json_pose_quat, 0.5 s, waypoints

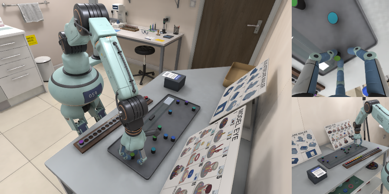R 554 -218 28, -1 0 -100, 30 -95 0, 29, tips 0 -18 147, 26 15 147, -17 10 147. Base. Camera 798 -527 604, -44 69 -58, 84 55 2
{"arm": {"position": [0.554, -0.218, 0.028], "rotation": [0.001, -0.988, -0.153, 0.004], "gripper": 0.029, "thumb": [0.000, -0.018, 0.147], "index": [0.026, 0.015, 0.147], "middle": [-0.017, 0.010, 0.147]}, "base": [0.000, 0.000, 0.000]}

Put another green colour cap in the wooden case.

{"arm": {"position": [0.554, -0.218, 0.032], "gripper": 0.013, "thumb": [0.000, -0.012, 0.144], "middle": [-0.011, 0.002, 0.144]}}
